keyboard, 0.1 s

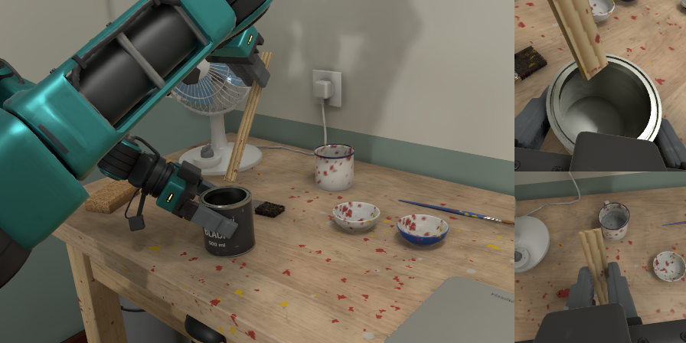R -15 189 935, 40 71 58, 82 0 -57, 19. L -77 408 842, 82 57 3, 3 0 -100, 91. Camera 467, -2 37 93, 100 7 0

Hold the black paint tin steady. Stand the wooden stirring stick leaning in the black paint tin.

R> x10 L> x10
